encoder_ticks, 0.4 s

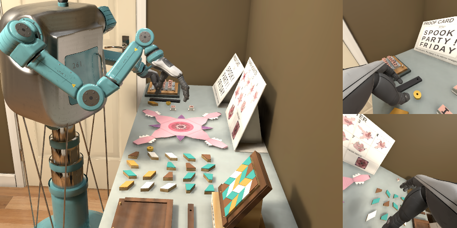R joints 47 -16 -41 98 -10 -112 39, 478 50 257, 0 0 -100, 100 0 0, 96, tips 15 -12 123, 21 106 124, 4 106 125. L joints -52 18 33 133 -7 -67 117, 178 543 82, 48 13 -87, 26 -97 -1, 17, tips 15 -24 125, 16 -69 126, 7 -44 74. Torso joints 363. Base. Camera 1058 -1165 733, -40 84 -38, 90 44 3
2582,1862,1582,3160,1938,773,2493,96,15,-12,123,21,106,124,4,106,125,1460,2258,2429,3562,1972,1290,3376,17,15,-24,125,16,-69,126,7,-44,74,363,0,0,2048

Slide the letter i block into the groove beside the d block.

2584,1857,1579,3152,1936,774,2496,96,15,-12,123,21,106,124,4,106,125,1461,2261,2432,3555,1978,1295,3376,17,15,-25,124,15,-69,126,7,-44,74,363,1,-71,1991
